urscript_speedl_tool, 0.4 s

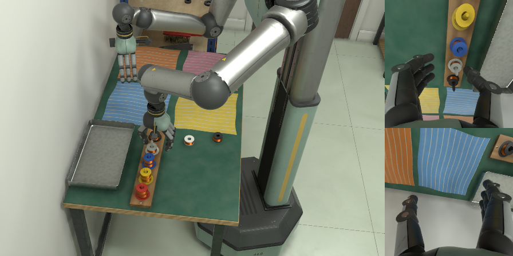R -207 1097 1405, 0 100 0, 17 0 -99, 126, tips 0 -75 145, 23 74 147, 0 74 147, -23 74 147. L -77 1183 1094, 0 100 0, -99 0 10, 59, tips 0 39 145, 23 -37 146, 0 -37 147, -23 -37 147. Base. Camera 1294, 3 71 70, 100 -4 0

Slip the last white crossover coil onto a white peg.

speedl(in_tool([0.000, 0.000, 0.000, 0.00, 0.00, 0.00]), a=5) # right
rq_move(0) # right
set_thumb([0.000, 0.000, 0.000]) # right
set_index([0.000, 0.000, 0.000]) # right
set_middle([0.000, 0.000, 0.000]) # right
set_ring([0.000, 0.000, 0.000]) # right
speedl(in_tool([-0.150, -0.139, 0.022, 0.00, 0.00, 0.00]), a=5) # left
rq_move(138) # left
set_thumb([0.000, 0.000, 0.000]) # left
set_index([0.000, 0.000, 0.000]) # left
set_middle([0.000, 0.000, 0.000]) # left
set_ring([0.000, 0.000, 0.000]) # left
set_base([0.000, 0.000, 0.000])
